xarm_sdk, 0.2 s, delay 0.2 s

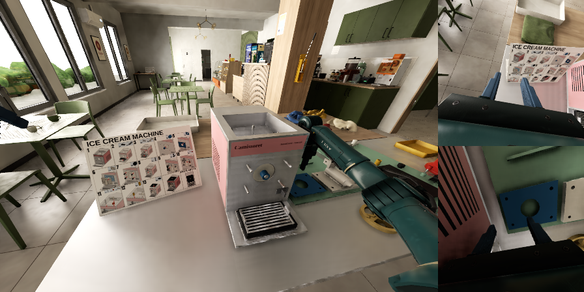R 546 -451 121, 0 0 -100, 2 -100 0, 66. L 510 380 412, 64 0 -77, 0 -100 0, 43. Base. Camera 118 -19 531, 85 -18 -50, -20 -98 0
right.set_servo_cartesian([546.0, -451.5, 121.2, -180.0, 0.1, 1.1])
right.set_gripper_position(511)
left.set_servo_cartesian([510.4, 380.3, 412.4, -179.7, -39.8, -0.4])
left.set_gripper_position(332)
base.move(0.0, 0.0, 0.0)

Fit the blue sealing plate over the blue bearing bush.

right.set_servo_cartesian([543.9, -454.9, 96.1, -180.0, 0.1, 0.6])
left.set_servo_cartesian([510.5, 380.4, 412.4, -179.7, -39.8, -0.4])
base.move(0.0, 0.1, 0.0)
